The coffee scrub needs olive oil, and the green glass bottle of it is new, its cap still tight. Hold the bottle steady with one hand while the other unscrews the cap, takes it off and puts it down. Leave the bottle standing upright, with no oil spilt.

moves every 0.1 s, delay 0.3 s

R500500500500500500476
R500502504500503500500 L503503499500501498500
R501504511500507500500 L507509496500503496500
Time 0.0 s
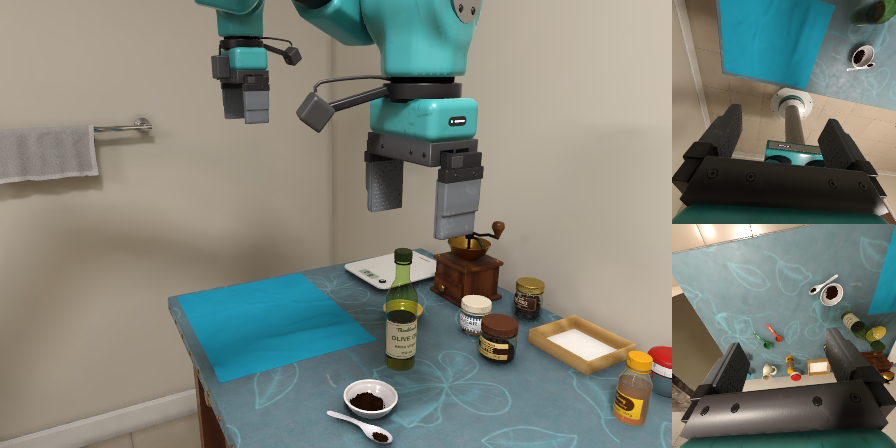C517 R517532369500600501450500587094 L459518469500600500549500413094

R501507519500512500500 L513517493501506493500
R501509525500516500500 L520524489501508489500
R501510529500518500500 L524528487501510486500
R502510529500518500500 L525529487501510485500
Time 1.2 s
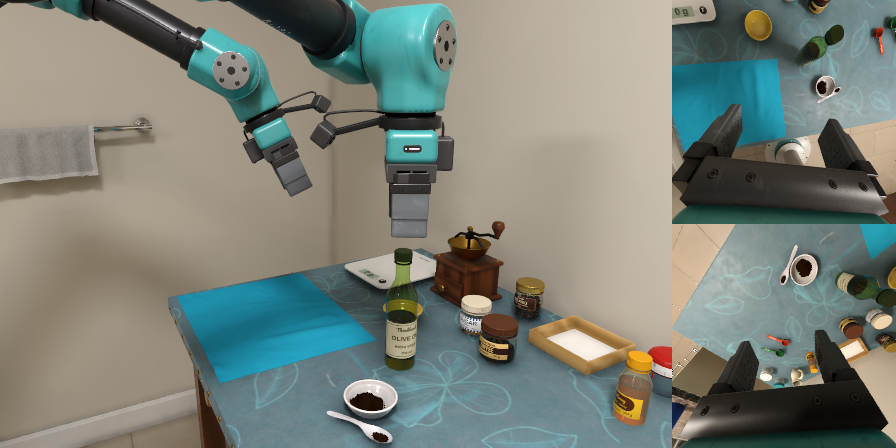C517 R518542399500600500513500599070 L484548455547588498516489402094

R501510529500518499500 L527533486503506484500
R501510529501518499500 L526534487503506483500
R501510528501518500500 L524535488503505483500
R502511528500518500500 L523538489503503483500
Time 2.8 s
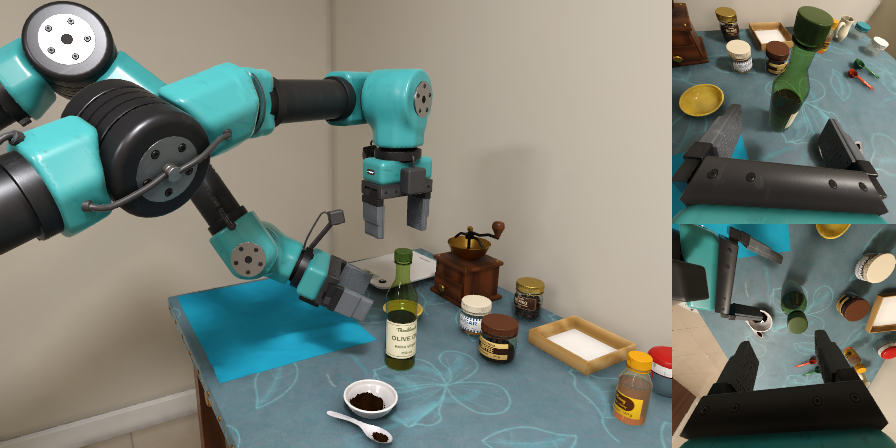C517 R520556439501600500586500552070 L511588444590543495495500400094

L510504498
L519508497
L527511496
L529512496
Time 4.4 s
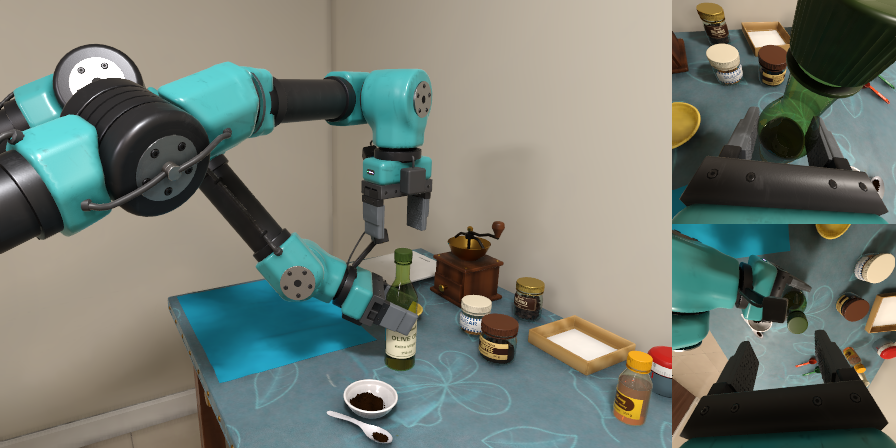C517 R520557439501600500586500552070 L528596442590543496496500400051

L500500500500500500490
L500500500500500500490
hold
hold
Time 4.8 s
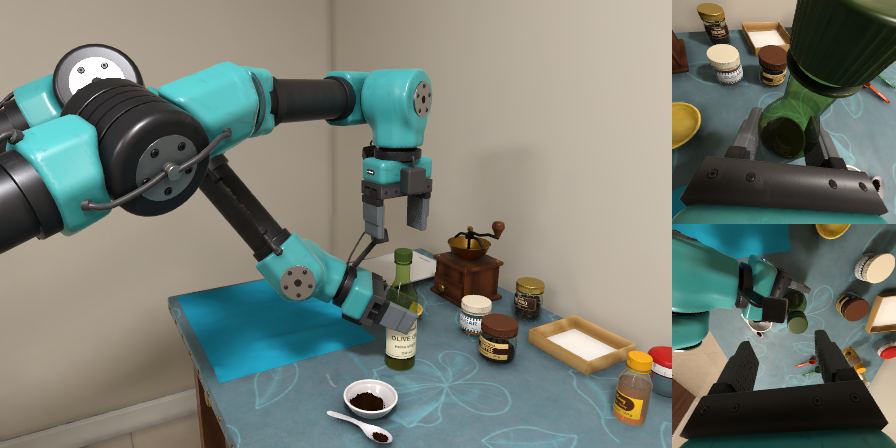C517 R520557439501600500586500552070 L528596442590543496496500400051

hold
hold
R500503500500504500486 L498499499
R500506500500509500500 L496498497500501500500
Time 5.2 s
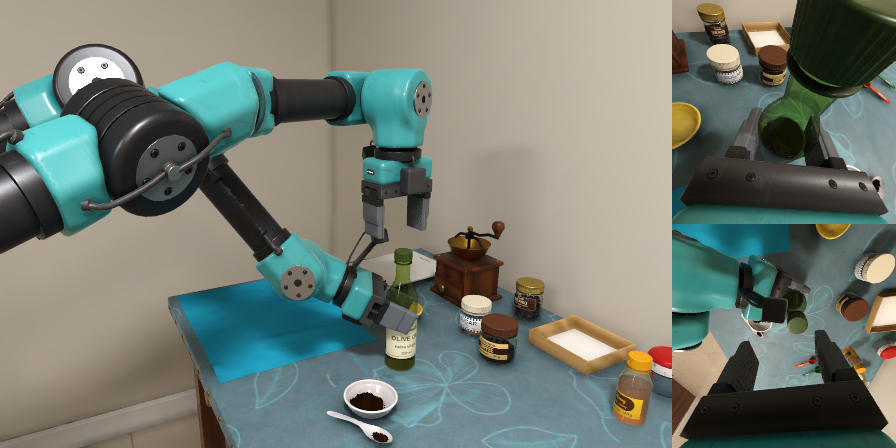C517 R520557439501600500586500552070 L528596442590543496496500400051

R500508500500514500500 L493498495
R500510500500517500500 L491499494500501500500
R500510500500517500500 L493500494
R500511499500517500500 L496501496500501499500
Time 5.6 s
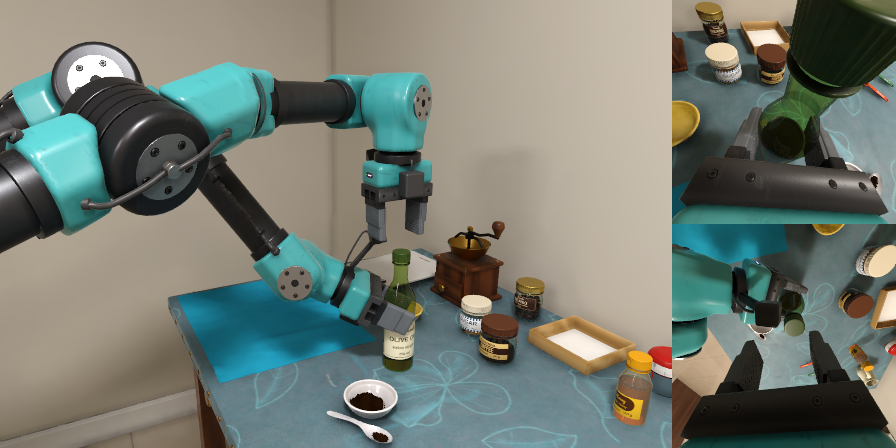C517 R520559439501600500591500540056 L526596441590543495495500400051

R500511499500518500500 L498502498
R500511500500518500500
R500510501500517500500
R500510500500517500500
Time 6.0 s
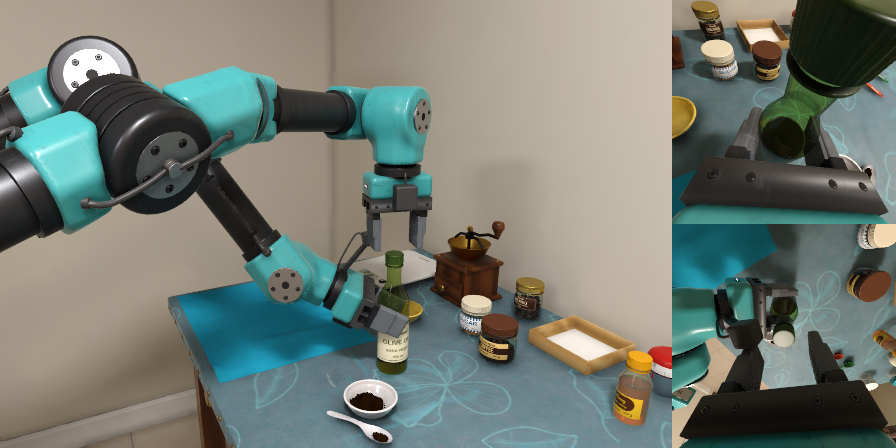C517 R520564439500600499599500514056 L524596439591542495494500400051

R500509500500515499500
R500507500500511499500
hold
L499502500
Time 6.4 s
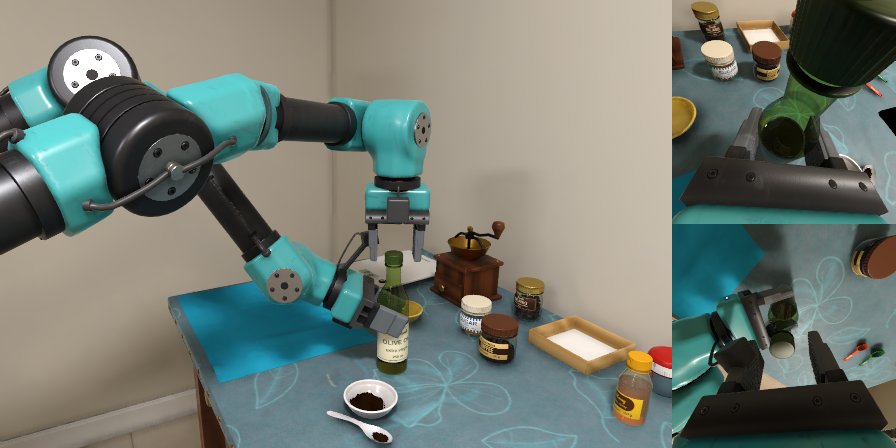C517 R520568439500600499599500489056 L524596439591542494494500400051

R500500500500500500500
hold
R500500500500500500482
R499500501
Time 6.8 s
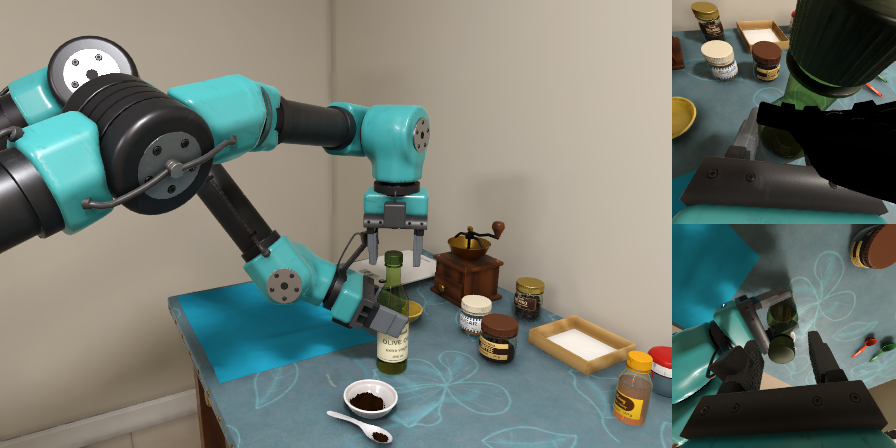C517 R520569439501600499599499484056 L524596439591542494494500400051

R498500501500500500460
R498501501500500500460
R499500500500500500465
hold
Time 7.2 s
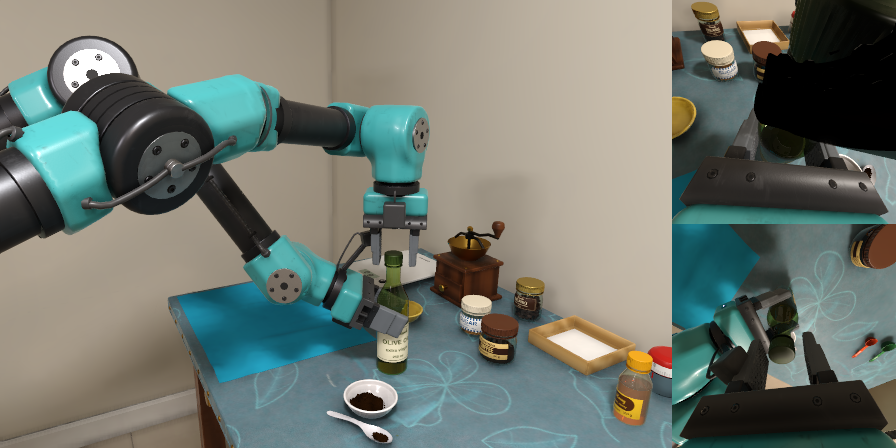C517 R520569439501600499599499484035 L524596439591542494494500400051

R500500500500498501500
R500500500500485501500
R500500500500471500500
R500500500500458501500
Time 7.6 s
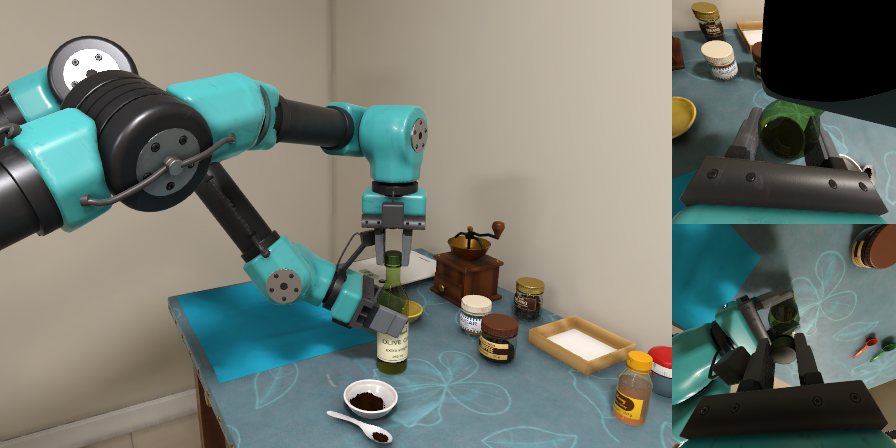C517 R520569439500600499599500485027 L524596439591542495494500400051

R500500500500451501500
R499500500500449501500 L500502499
R499500500500448501500
R499500500500449501500
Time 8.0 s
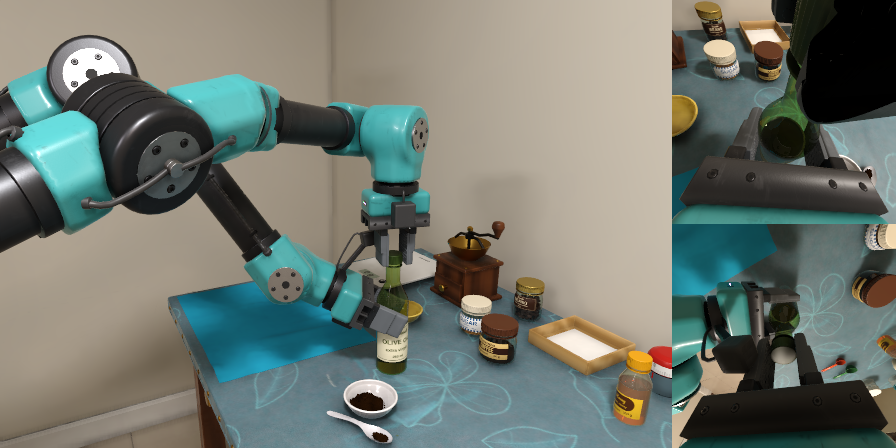C517 R520569439501600499592499540027 L524596439591542495495500400051

R499500500499448502500
R499500499499448502500
R498500499499450502500
R498500499499450502500
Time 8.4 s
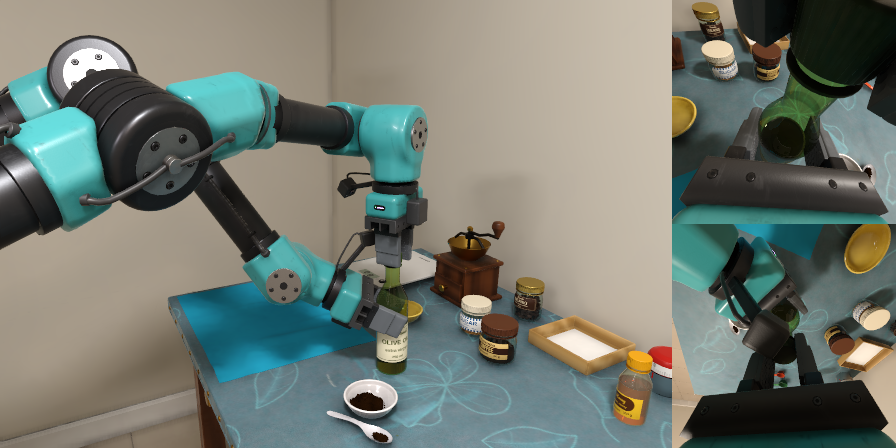C517 R520569440501600500536500593027 L524596439591542495494501400051

R498500499499448502500 L500502500499500501500
R499500499499448502500
R499500498498450502500
R499500498498449501500 L501502501
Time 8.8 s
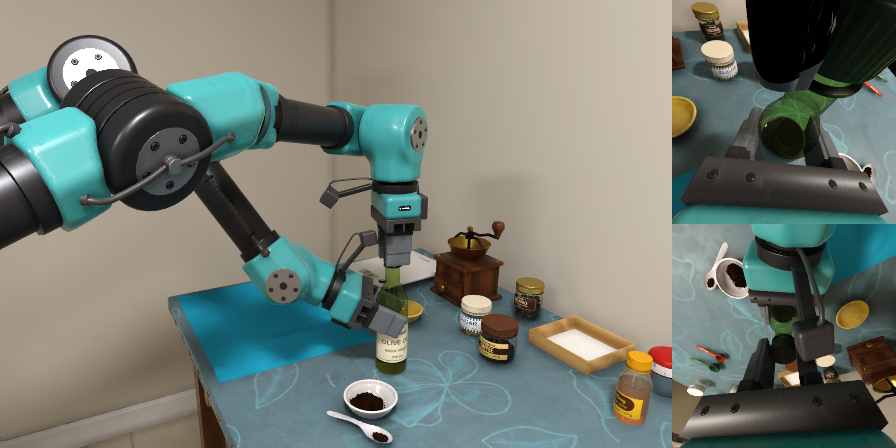C517 R520569440502600500461500592027 L524596439591542494494501400051

R499500498498449501500
R499500498498449501500
R499500498498449501500
R500500498498448501500
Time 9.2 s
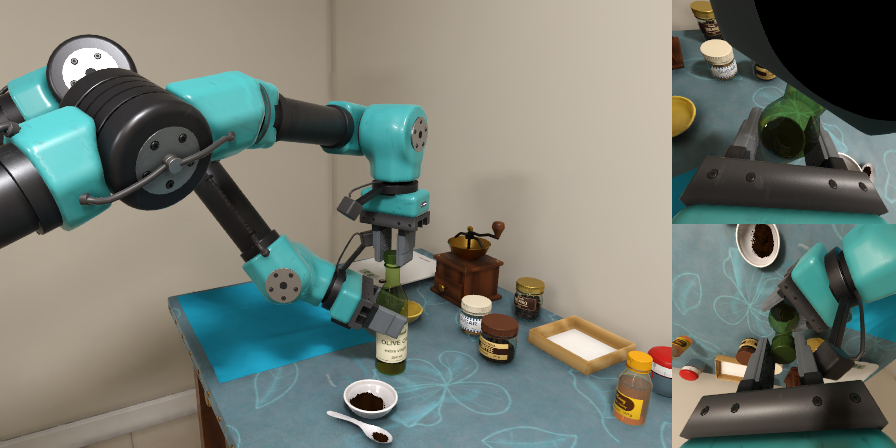C517 R520569440501600501408501539027 L524596439590542494493501400051

R500500498498449500500
R500500498498449500500
R501500498498449500500
R501500498499449500500
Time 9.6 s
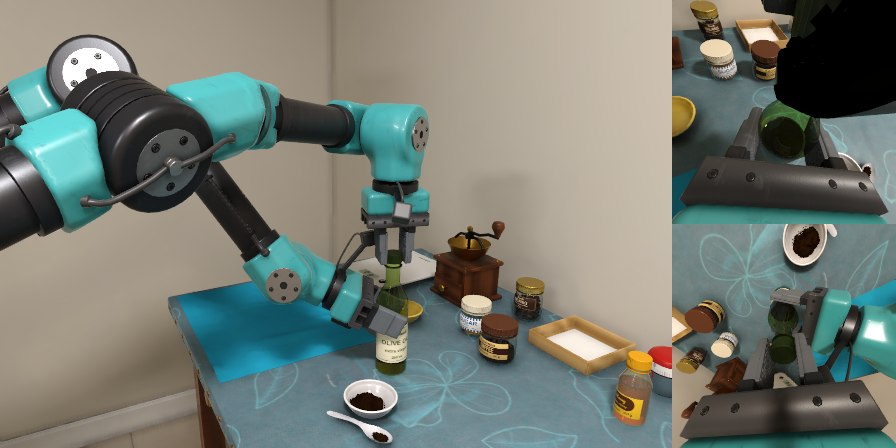C517 R519569440500600501407500463027 L524596439590542494493501400051

R501500498499450499500
R501500499500450499500
R502500499500449500500
R502499499500450500500
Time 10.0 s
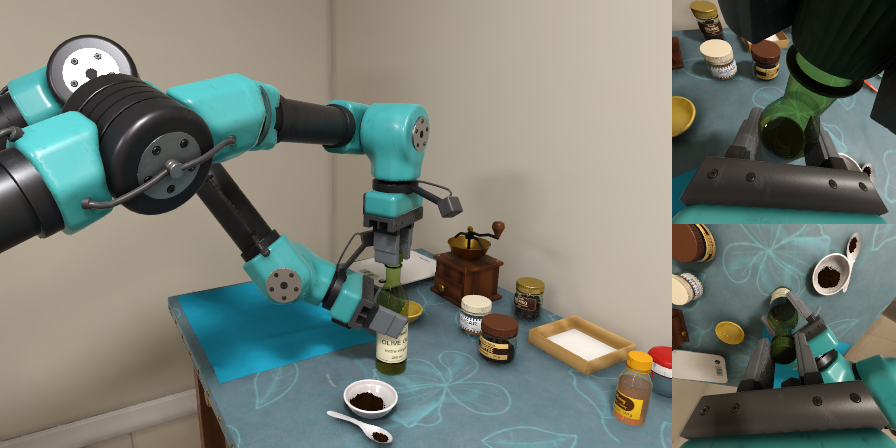C517 R519569439500600500459500409027 L524596439590542494493501400051

R501499500500456500500
R501499500500463500500
R500498500500476500500
R500496500500491500500
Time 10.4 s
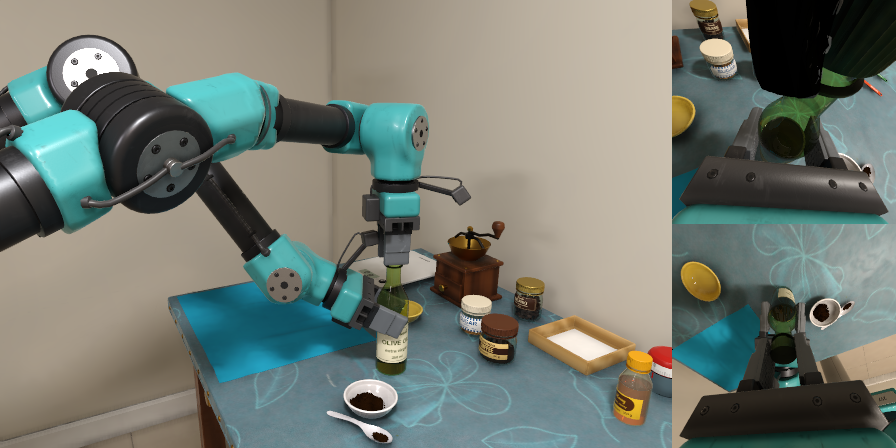C517 R519568439500600499531499405027 L524596439590543494494500400051

R500496500
hold
hold
hold
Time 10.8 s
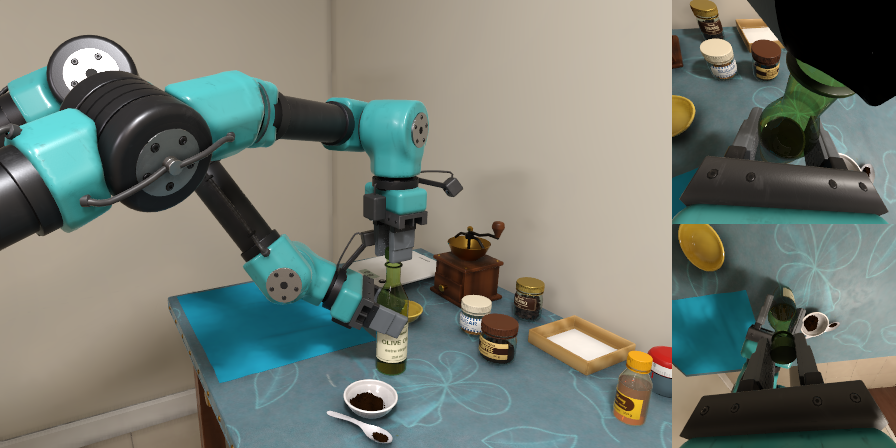C517 R519567439500600499551499414027 L524596439590543494494500400051

R500495500
R501489498
R505484492
R511484483
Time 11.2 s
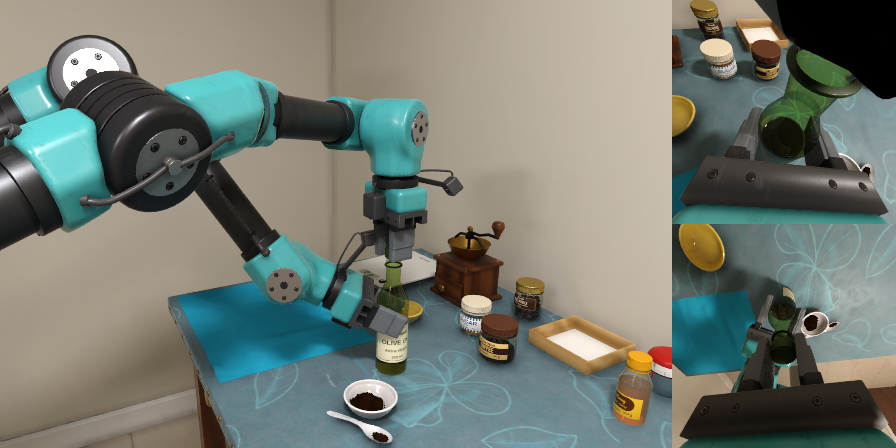C517 R519566439500600499550499414027 L524596439590543494494500400051

R517490471
R522497461
R525502456
R524506456
